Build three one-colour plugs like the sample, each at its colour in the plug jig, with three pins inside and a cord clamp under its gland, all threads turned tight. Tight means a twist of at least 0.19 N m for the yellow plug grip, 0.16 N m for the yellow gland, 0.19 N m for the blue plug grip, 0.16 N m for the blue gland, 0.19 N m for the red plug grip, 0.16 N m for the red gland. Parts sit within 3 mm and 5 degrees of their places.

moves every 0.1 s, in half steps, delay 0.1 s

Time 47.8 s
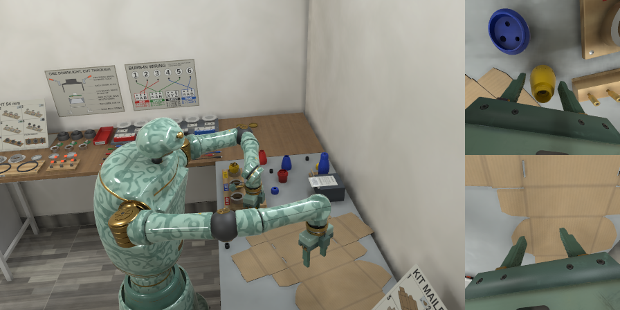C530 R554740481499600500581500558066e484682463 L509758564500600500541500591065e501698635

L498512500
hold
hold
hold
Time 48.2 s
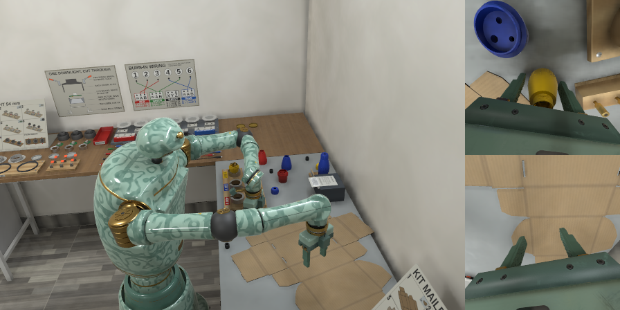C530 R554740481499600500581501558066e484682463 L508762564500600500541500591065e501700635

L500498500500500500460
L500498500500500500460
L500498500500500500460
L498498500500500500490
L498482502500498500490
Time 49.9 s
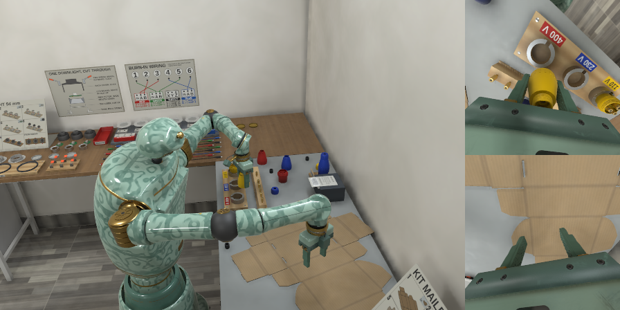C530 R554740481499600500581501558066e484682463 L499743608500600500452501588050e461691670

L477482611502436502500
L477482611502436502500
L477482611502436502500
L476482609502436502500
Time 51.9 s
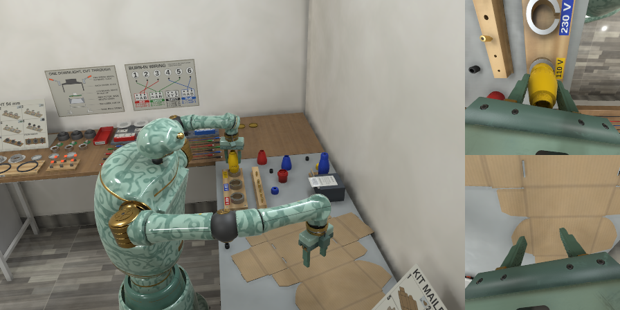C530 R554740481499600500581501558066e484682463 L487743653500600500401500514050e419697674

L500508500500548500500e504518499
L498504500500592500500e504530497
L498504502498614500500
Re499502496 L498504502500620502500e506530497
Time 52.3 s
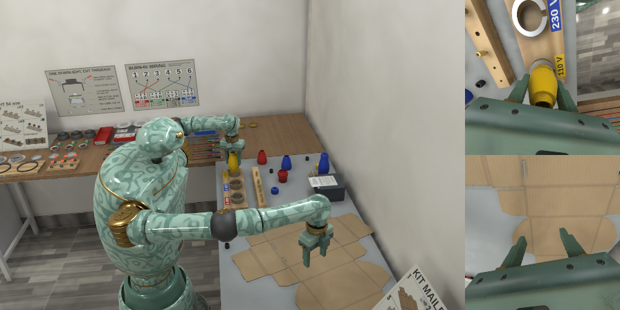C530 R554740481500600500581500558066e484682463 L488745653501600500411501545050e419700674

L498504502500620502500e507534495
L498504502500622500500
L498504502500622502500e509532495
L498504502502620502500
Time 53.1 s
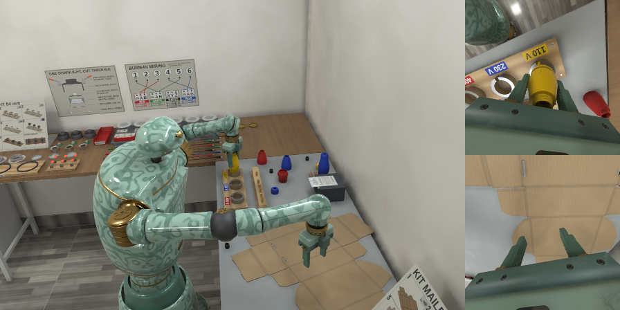C530 R554740481500600500581500558066e484682464 L488745653501600499560500580050e421710673

L496504503502620502500e502498500
L497504505502622500500e498494500
L497504505502618502500
L497502505502620502500e500502500
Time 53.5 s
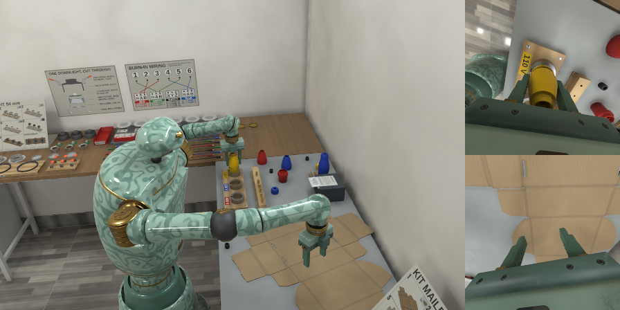C530 R554740481500600500581500558066e484682464 L488745653501600499600499506050e421710673

L497502505502622500500e498496500
L497502505502620500500
L499502504502620500500
L499502504502620500500e498498500
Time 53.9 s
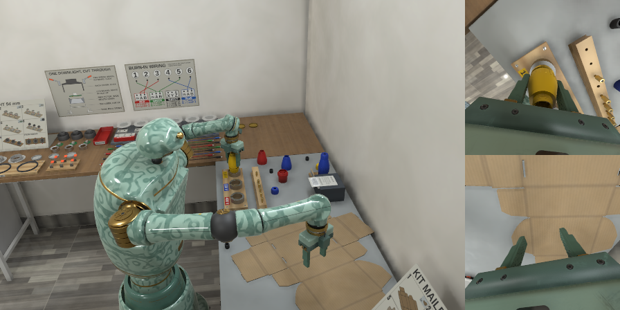C530 R554740480500600500581500558066e484683463 L487745653501600499569499428050e421710673

L497502505502620500500
L497502505502622500500e496496501
L499502504502622500500
L499502504502612500500e500506498
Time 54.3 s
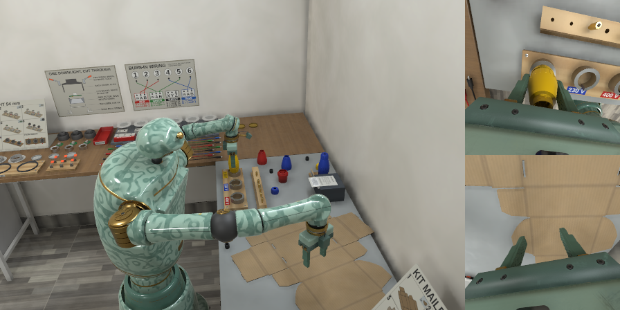C530 R554741481499600500581501558066e484682463 L487745653500600499489499401050e421710673

L499502504500572500500
hold
L498502502
hold
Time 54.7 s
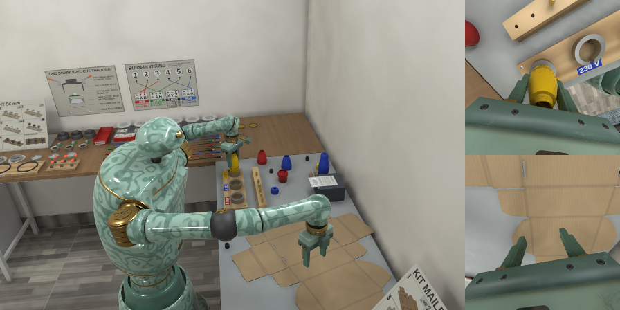C530 R554740481499600500581501558066e484682464 L487745653500600499440499420050e421711672

L498502502502500500510
hold
hold
hold
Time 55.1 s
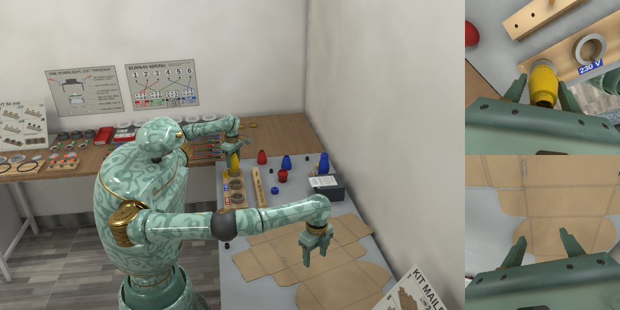C530 R554740481499600500581501558066e484682464 L487746653500600500440500420060e421711672

L498498500500492500500
L498498500500452500500
L500496498500408500500e497470507
L500496498500384500500
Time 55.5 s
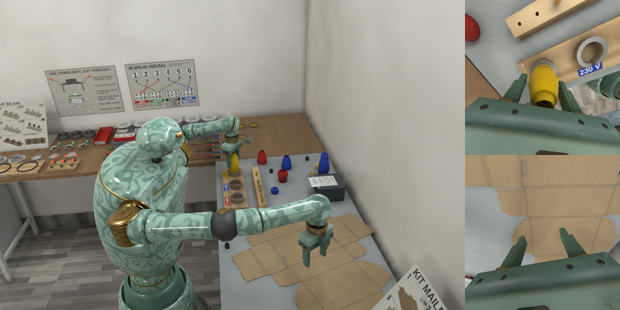C530 R554740481499600500581501558066e484682464 L487746653500600500451500413060e420710673

L500498500500380500500e497468505
L500500500500378500500
L500500500500380500500e498476502
L498500500502378500500
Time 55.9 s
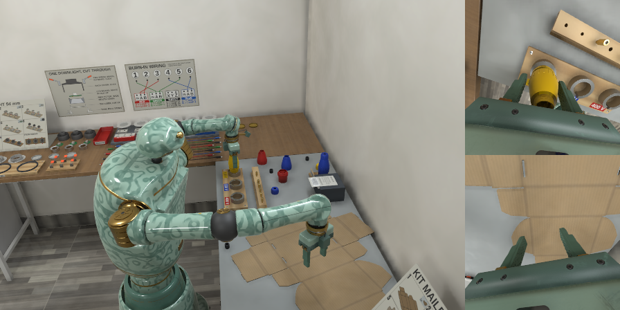C530 R554740481500600500581500558066e484682464 L488745653500600500534500406060e419703674

L500498498502380500500e498474502
L498498498500380500500
L498500500500380500500e498474502
L500500502500380500500
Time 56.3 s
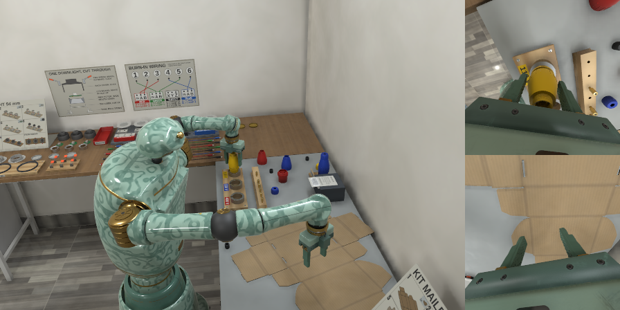C530 R554740481500600500581500558066e484682464 L487745653500600500594500467060e419697674

L502498500500380500500e500478500
L498500498500380500500
L498500498500378500500e500478500
L498500500500380500500
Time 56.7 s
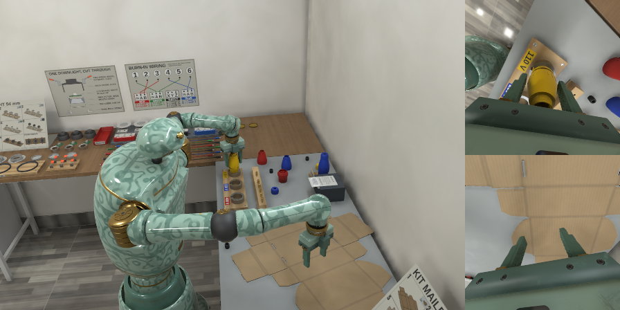C530 R554740481499600500581501558066e484682463 L488745653500600500586500552060e419691674

L498498500500380500500e502474498
L498498500500380500500e502476498
L500498500500378500500
L500500500500378500500e502480500
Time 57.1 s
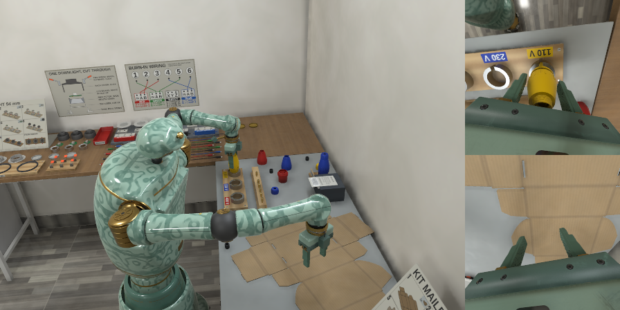C530 R554741481499600500581501558066e484682463 L487745653500600500515500599060e419686674

L498500500500380500500
L498500500500380500500e501474496
L498500498500388500500
L500498498500428500500e502488498
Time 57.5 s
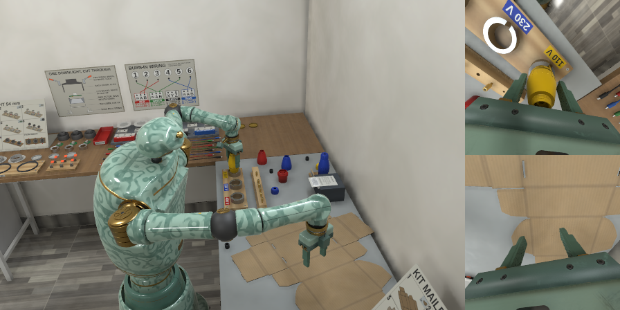C530 R554740481499600500581501558066e484682464 L487745653500600500434500575060e419681674

L500498500500474500500
hold
hold
L498498498500500500460
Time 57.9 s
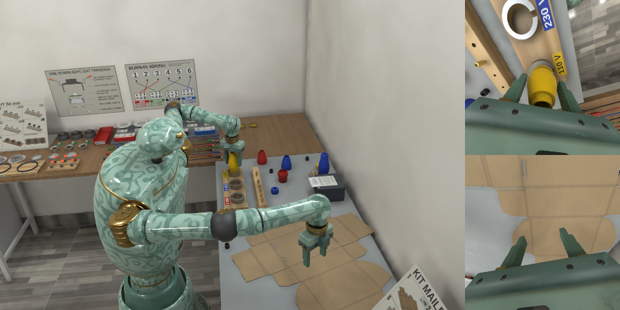C530 R554740481500600500581500558066e484682463 L488745653500600500413500550060e419679673

L498498500500500500460
L498500500500500500460
L498500500500500500490
L498500500500508500490
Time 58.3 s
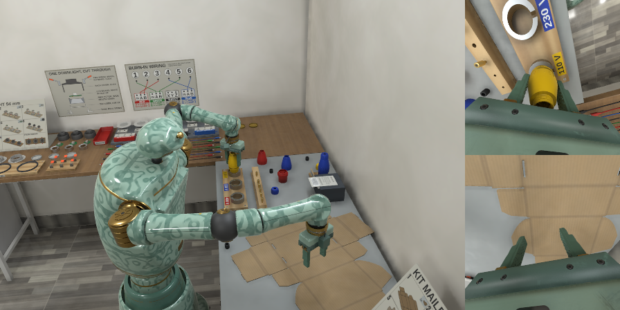C530 R554740481499600500581501558066e484682463 L488745653500600500413500549051e419679673

L498500500500548500490
L498502500500592500500e499524504
L500502500500614500500
L498502500500620500500e498524502
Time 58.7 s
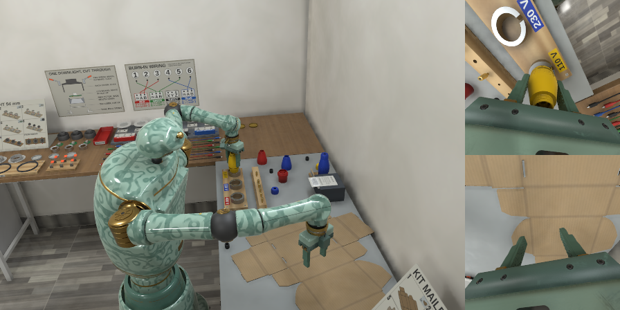C530 R554740481499600500581501558066e484682464 L487745653500600500434500575051e419681674

L498500500500618500500e498528502
L498500500500618500500
L498500502498618500500e500524502
L498500502498618500500
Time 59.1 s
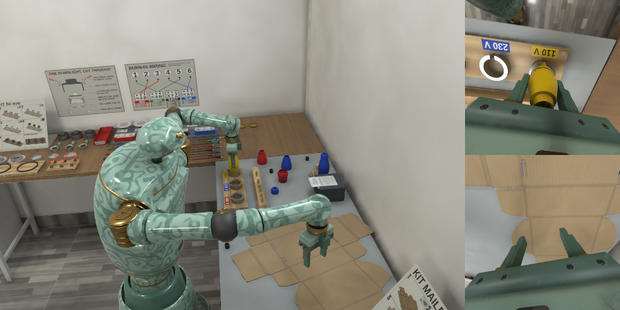C530 R555740481499600500581501558066e484682464 L488745653500600500514499599051e419686674

L498500500500618502500e500526502
L498500500502620500500
L498500500500620500500e502526500
L498500500500618500500
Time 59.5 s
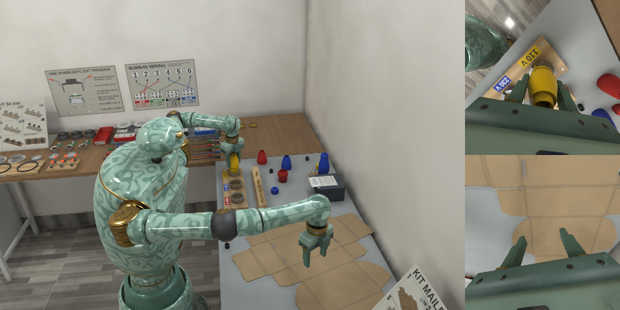C530 R554741481499600500581501558066e484682464 L488746653500600500585500553051e419692674

L498500500500618502500e504526499
L498500500500620502500
L496500501500618500500e504528497
L496500501500618500500
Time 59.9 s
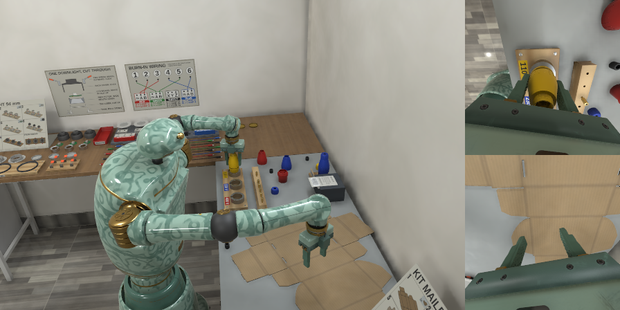C530 R555741481499600500581501558066e484683463 L488746653500600500595500470050e419697674

L496500503500618500500e506530497
L496500503500618502500
Re498500498 L496500503502618502500e506528497
L496500503502618502500
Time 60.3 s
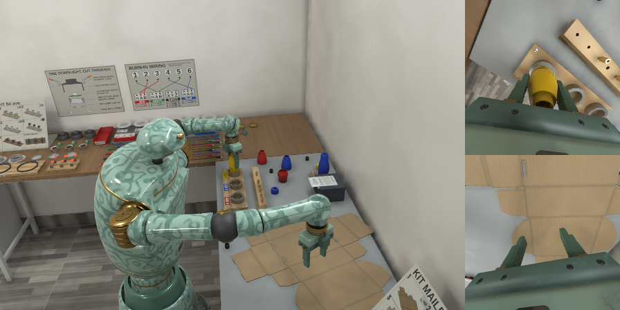C530 R555741481499600500581501558066e484683463 L488746653501600499539499408050e419703674

L496500503502618502500e506526497
L497500505500610502500e507530495
L499498504500572502500
L499498504502526500500
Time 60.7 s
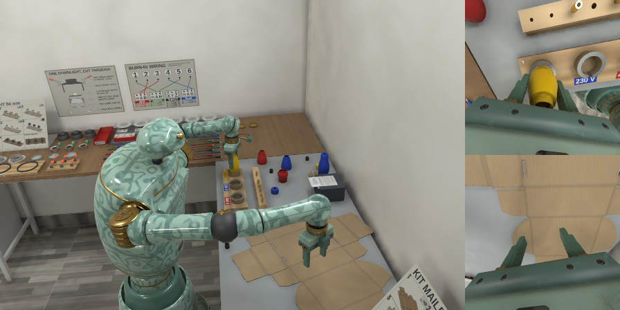C530 R555741481499600500581501558066e484683463 L488746653500600499457499410050e420709673

hold
hold
L498498502502498500510
hold
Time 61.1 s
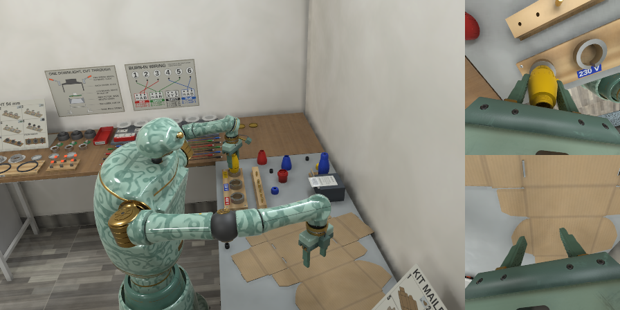C530 R554741481499600500581501558066e484682464 L488746653500600499447500415050e420710673

hold
hold
L500500500500492500500
L500500500500452500500
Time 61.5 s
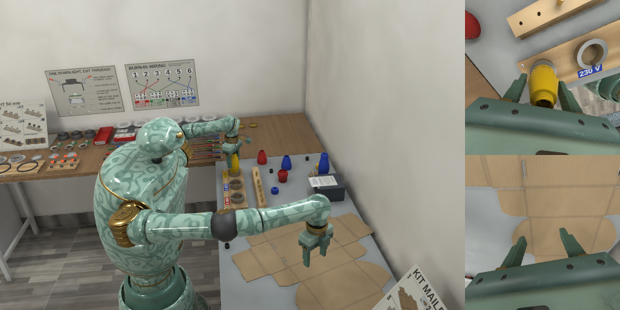C530 R554740481499600500581501558066e484682464 L487746653500600500447500415060e420710673

L498498500500408500500e495474505
L498498498500384500500
L500498498500380500500e497472505
L500500500500382500500
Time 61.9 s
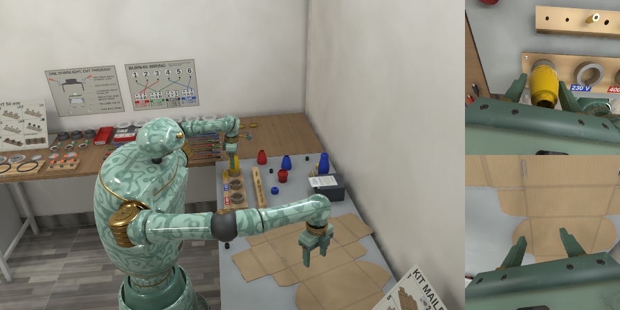C530 R554740481499600500581501558066e484683463 L487746653500600500500500400060e420705674

L500500500500382500500e498478502
L498500500500382500500
L498498500500380500500e498474500
Re498496502 L498498500502380500500
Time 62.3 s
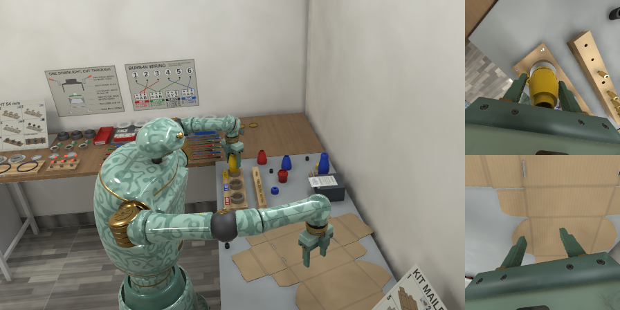C530 R554741481499600500581501558066e484683463 L488746653500600500576500435060e419699674

L500498498502380500500e500476502
L500498498500382500500
L498500500500382500500e500478500
L500500500500382500500
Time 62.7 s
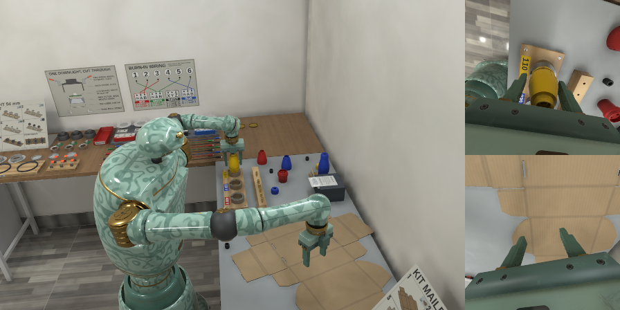C530 R554740481499600500581501558066e484682464 L487746653500600500599500517060e419694675

L498500500500382500500e500478500
L498500500500380500500
L500498500500380500500e502478500
L500500500500380500500
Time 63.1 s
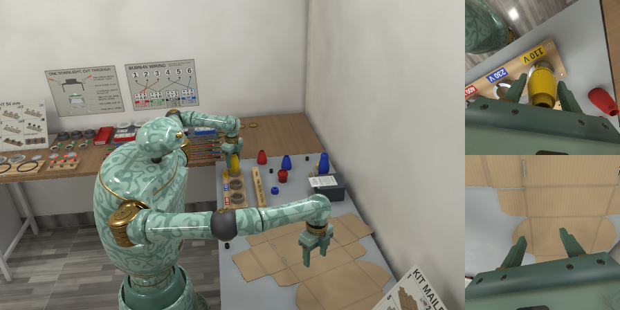C530 R554740481499600500581500558066e484682464 L487746653500600500552500586060e419688674

L500500498500382500500e500478498
L498498498500382500500
L498498500500380500500e500480498
L498498500500380500500
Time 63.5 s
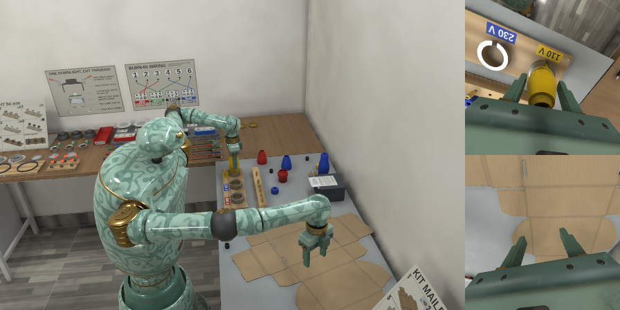C530 R554741481499600500581501558066e484682464 L488746653500600500467500595060e419683674

L498500500500386500500e501476496
L498500500500430500500
L500498500500474500500
hold
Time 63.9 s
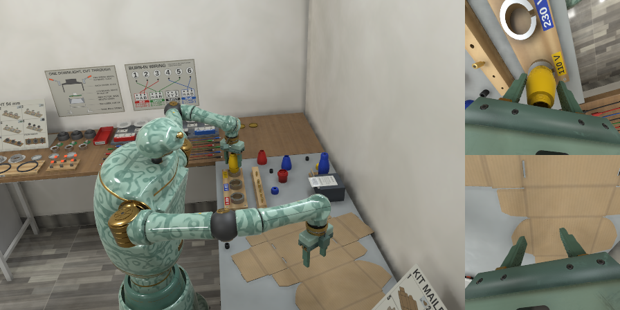C530 R554741481499600500581501558066e484682463 L487746653500600500412500548060e419679673

hold
L500500498500502500460
L500500498500502500460
L498500500500500500460
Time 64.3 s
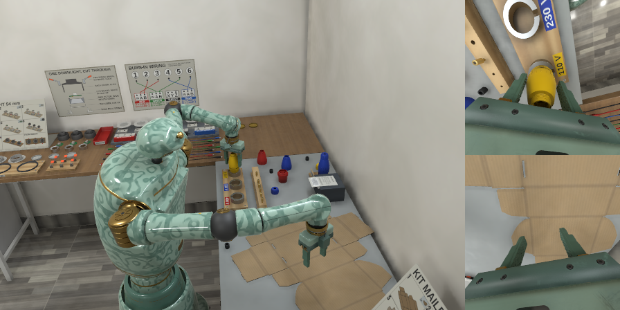C530 R554740481499600500581501558066e484682463 L488746653500600500411500546052e420679673

L498500500500500500490
L498500500500508500490
L498500500500548500490e498514502
L498500500500592500500
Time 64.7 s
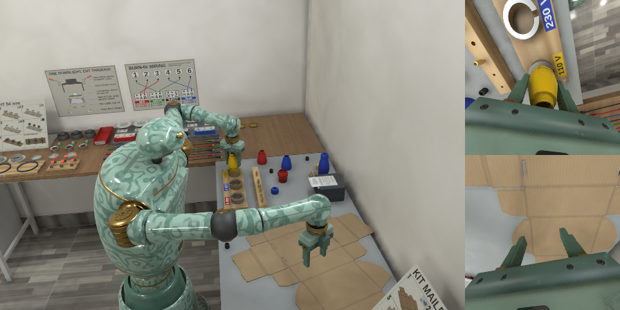C530 R554740481499600500581501558066e484682463 L487746653500600500413500548051e420679673

L498500500500614500500e499526504
L498500500500618500500
L498500500500618500500e498528502
L498500500500620500500
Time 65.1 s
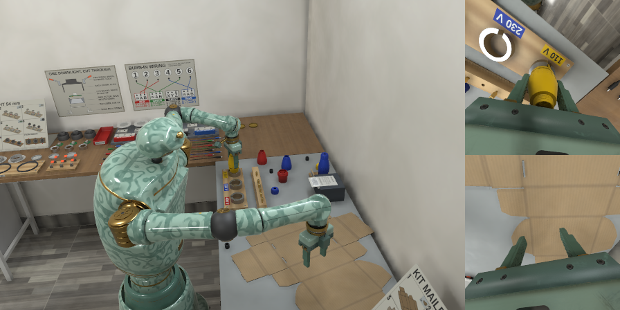C530 R554740481499600500581501558066e484682464 L488746653500600500468500595051e419683674

L498500500500618502500e500526502
L498500500500618502500
L498500500498620502500e504526501
L498500500498618500500
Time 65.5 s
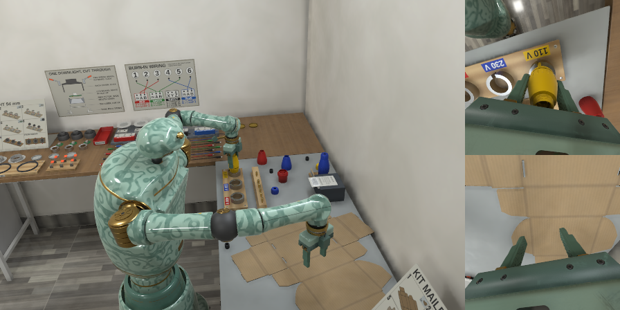C530 R554741481499600500581501558066e484682463 L488746653500600501552499586051e419689674

L498500500500620500500e502526500
L498500500500620500500
L498500500500618502500e500526502
L496500501500618502500
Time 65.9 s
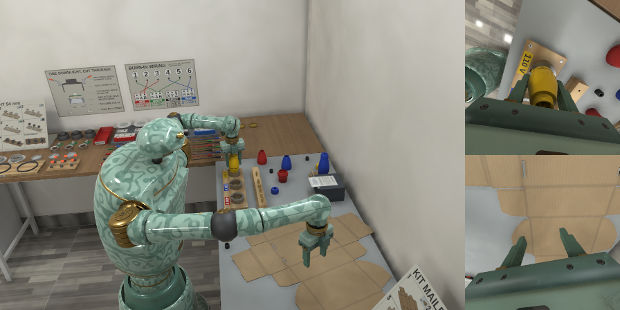C530 R554741481499600500581501558066e484682463 L488746653501600500599499516051e419694674

L496500503500618500500e502528498
L496500503500620500500
L496500503502618502500e506528497
L496498503502618502500
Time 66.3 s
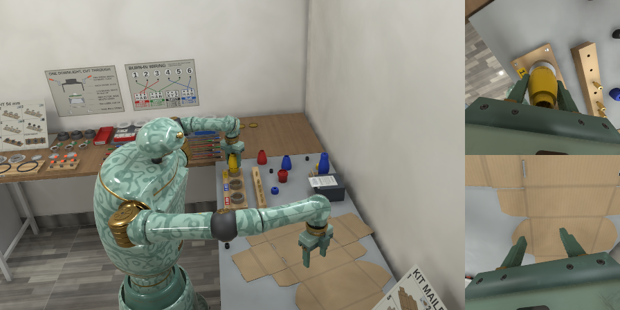C530 R554741481499600500581501558066e484682463 L488746653501600499576499435051e419700674

L496498503502618500500e504526499
Re498500500 L496498503502620502500e506530497
L497500505502618502500
L499500504500610502500e506524497
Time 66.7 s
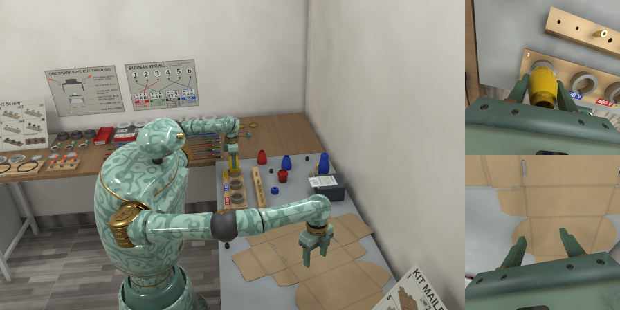C530 R555740481500600500581501558066e484682463 L488747653501600500500500400051e419706673

L499500504502570500500
L499498504502526500500
hold
hold
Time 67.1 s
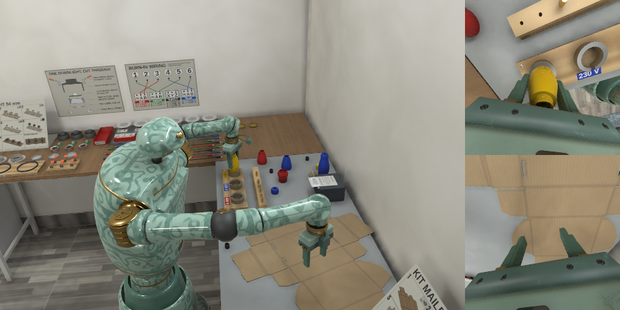C530 R554741481499600500581501558066e484682464 L488747653500600499450499413051e420709673

L498498502502498502510
L498498502502498502509
L498498502502500500500
hold
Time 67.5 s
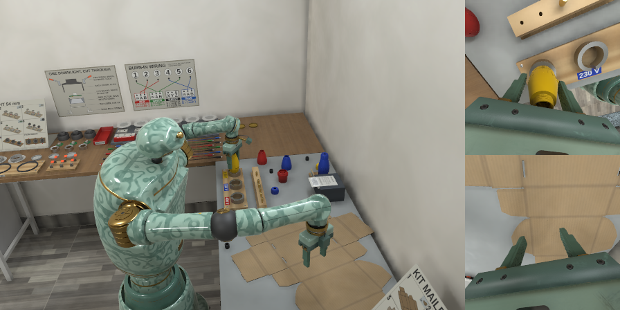C530 R554740481499600500581501558066e484682464 L488747653500600499450499413061e420709673

L498498500500492500500
L498498500500450500500e496486503
L500500500500406500500e495476505
L500500500502386500500e497474505
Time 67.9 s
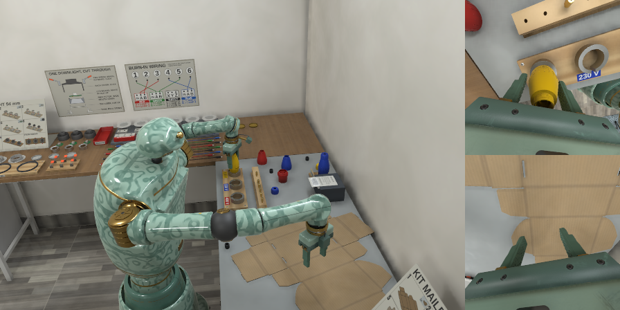C530 R554740481499600500581501558066e484682464 L487747653500600500463500407060e420708673

L500498498500382500500
L498498498500382500500e498474502
L498500500500382500500
L500500500500382500500e496472503
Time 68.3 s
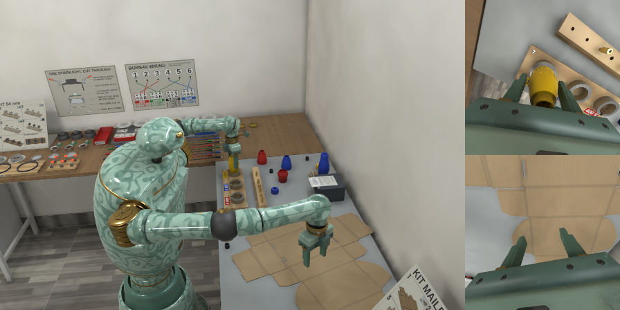C530 R554740481499600500581501558066e484682464 L487746653500600500545500411060e419702674

L500498500500382500500e496472503
L498498500500382500500e502476500
L498500500502380500500
L500500498502380500500e500476502
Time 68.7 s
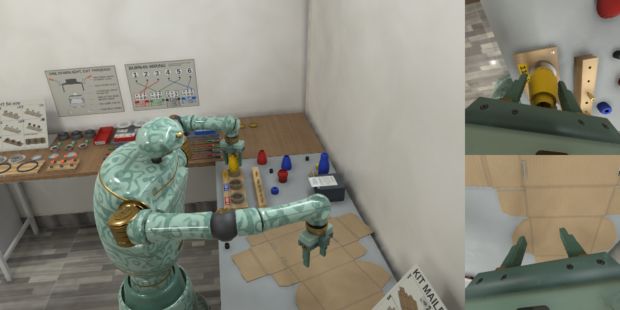C530 R554740481500600500581500558066e484682463 L487746653500600500597500476060e419696674

L500498498500380500500
L498498500498382500500e502478500
L498500500500380500500
L502500498500382500500e500480498
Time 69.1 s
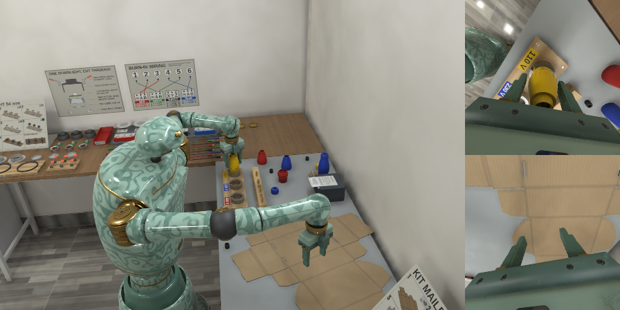C530 R554740481500600500581500558066e484682464 L487746653500600500581500559060e419691675

L498498500500382500500
L496500503500380500500e502478500
L498500500500380500500
L500500498500380500500e504476497
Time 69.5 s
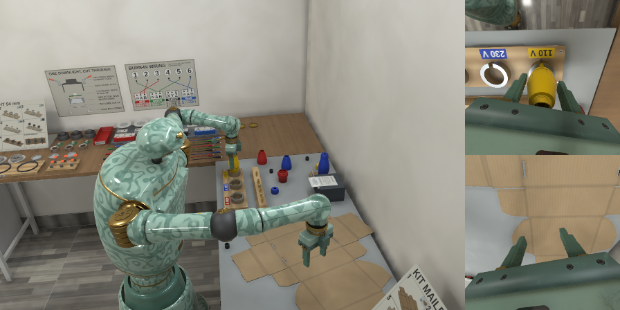C530 R554740481500600500581500558066e484682464 L487746653500600500508500600060e419686674

L500498498500380500500e504480497
L500498500500382500500
L498498500500388500500e502478498
L498500500500430500500
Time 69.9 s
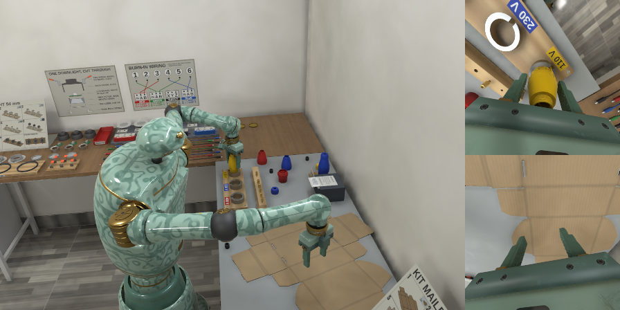C530 R554740481499600500581501558066e484682464 L488746653500600500428500570060e419680674

L500500500500472500500
hold
hold
L498498500500502500460
